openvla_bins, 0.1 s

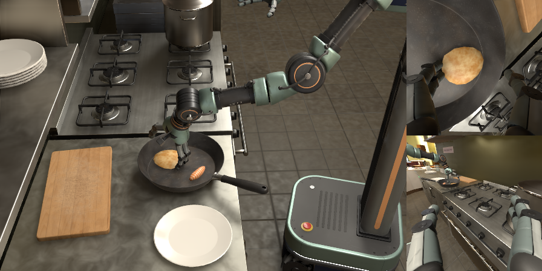R 211 -516 1895, -68 56 -48, -74 -48 47, 126, tips 0 -75 146, 12 74 147, -12 74 147. L -114 43 1444, -32 54 78, -70 -69 19, 112, tips 0 65 145, 12 -64 146, -12 -64 147. Camera 974, -1 -79 -62

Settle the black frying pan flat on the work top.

128 128 128 128 128 128 255 128 128 128 128 128 128 128 128 128 124 125 130 131 126 130 200 128 124 129 128 131 129 128 131 129
